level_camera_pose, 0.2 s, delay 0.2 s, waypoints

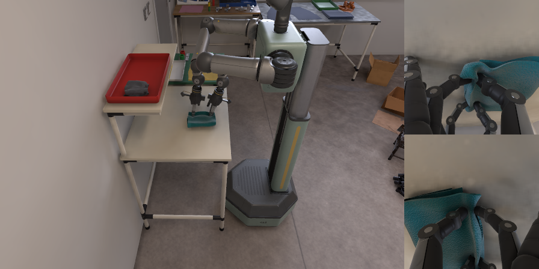R -78 1016 1336, -16 98 -11, 8 12 99, 8, tips 0 -15 145, 23 102 129, 0 11 148, -23 102 130. L 31 1017 1332, -31 95 -3, -9 -7 -99, 1, tips 0 13 142, 23 -88 141, 0 -6 141, -23 -83 143. Base. Camera 1039, -2 67 74, 100 2 0
R480754584484598489508512599008t500500500i500500500m500500500r500500500 L508754583469595497491493401001t500500500i500500500m500500500r500500500 B500500500

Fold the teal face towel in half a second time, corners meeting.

R480754583484598489508512599000t500507497i500498502m500482492 L507755581469595497490494401000t500482491i500499499m500523487r500504502
